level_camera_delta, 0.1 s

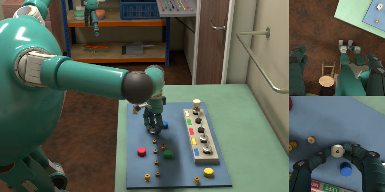R 34 850 1259, 0 100 -1, -46 1 89, 24, tips 0 -21 145, 12 20 147, -12 20 146. L -224 567 1618, 0 100 0, 33 0 -94, 126, tips 0 75 145, 12 -74 147, -12 -74 147. Base. Camera 880, 0 49 87, 100 0 0

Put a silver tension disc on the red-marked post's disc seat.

R500496500500500500484t500507498i500493498m500493498
